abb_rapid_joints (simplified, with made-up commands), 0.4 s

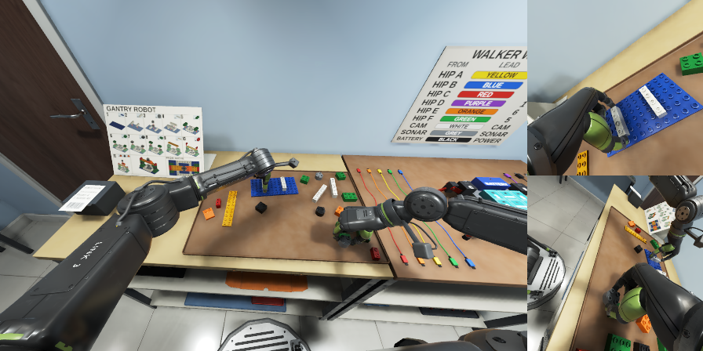R joints 34 90 -52 126 103 -44 -41, 323 -281 51, -1 0 -100, 41 91 0, 15, tips 15 26 124, 15 66 125, 7 45 63, -10 42 56, -22 42 51. L joints 74 0 -84 62 40 -71 67, 604 -73 32, -1 0 -100, -100 3 1, 40, tips 15 -11 124, 15 -86 125, 6 -45 62, -10 -43 56, -22 -42 51. Torso joints 394. Base. Camera 104 -13 548, 72 -8 -68, -12 -99 0
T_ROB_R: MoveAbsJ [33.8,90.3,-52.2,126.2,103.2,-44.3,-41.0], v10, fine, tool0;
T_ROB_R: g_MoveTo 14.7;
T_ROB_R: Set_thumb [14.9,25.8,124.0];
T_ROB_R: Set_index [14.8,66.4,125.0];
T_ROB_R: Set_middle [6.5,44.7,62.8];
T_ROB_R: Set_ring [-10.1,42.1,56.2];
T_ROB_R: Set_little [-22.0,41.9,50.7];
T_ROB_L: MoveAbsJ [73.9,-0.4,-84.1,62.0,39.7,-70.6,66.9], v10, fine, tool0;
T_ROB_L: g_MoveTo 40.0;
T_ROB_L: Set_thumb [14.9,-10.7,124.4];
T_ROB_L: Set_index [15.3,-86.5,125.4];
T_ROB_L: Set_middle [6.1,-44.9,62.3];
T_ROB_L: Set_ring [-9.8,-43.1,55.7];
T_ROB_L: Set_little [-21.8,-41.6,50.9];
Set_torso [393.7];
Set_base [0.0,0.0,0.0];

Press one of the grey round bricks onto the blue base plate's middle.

T_ROB_R: MoveAbsJ [45.2,72.7,-52.1,124.1,76.4,-55.3,0.9], v300, fine, tool0;
T_ROB_R: g_MoveTo 0.2;
T_ROB_R: Set_thumb [16.9,47.9,117.1];
T_ROB_R: Set_index [18.3,44.9,117.9];
T_ROB_R: Set_middle [6.5,44.2,63.3];
T_ROB_R: Set_ring [-10.6,41.6,56.9];
T_ROB_R: Set_little [-21.6,41.9,50.6];
T_ROB_L: MoveAbsJ [77.4,5.6,-83.2,71.5,42.9,-75.1,67.6], v150, fine, tool0;
T_ROB_L: g_MoveTo 59.1;
T_ROB_L: Set_thumb [14.8,7.4,123.9];
T_ROB_L: Set_index [15.3,-100.7,125.0];
T_ROB_L: Set_middle [6.1,-43.2,68.6];
T_ROB_L: Set_ring [-9.8,-41.4,59.9];
T_ROB_L: Set_little [-21.3,-40.0,54.0];
Set_torso [392.8];
